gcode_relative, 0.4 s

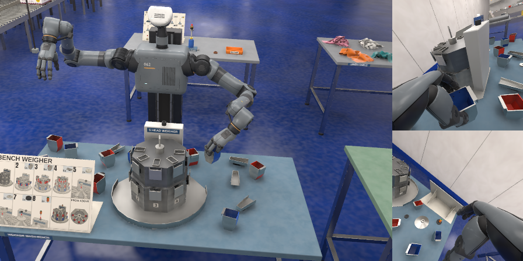R 375 -476 1203, 0 0 -100, 100 0 0, 96, tips 17 -13 122, 29 106 124, 6 107 125, -18 107 121. L 480 311 901, -23 -26 -94, -74 67 0, 47, tips 17 -15 124, 26 -78 125, 6 -78 124, -13 -42 56. Base. Camera 1945 265 1865, -86 -3 -51, -6 100 5

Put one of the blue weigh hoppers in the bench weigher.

T2 G91 G1 X54.2 Y-16.1 Z-3.5 A-0.3 B-0.1 C17.2 S31.9
